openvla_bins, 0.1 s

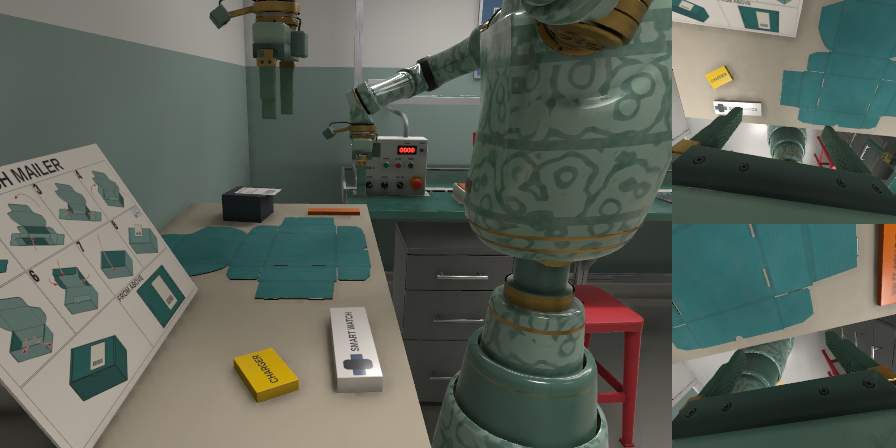R 62 -89 1185, -1 98 19, 5 -19 98, 110. L -90 -181 755, -1 96 28, 12 -28 95, 110. Base. Camera 361, 1 -96 -28

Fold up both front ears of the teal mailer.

128 128 128 128 128 128 255 128 128 128 128 128 128 255 134 119 131
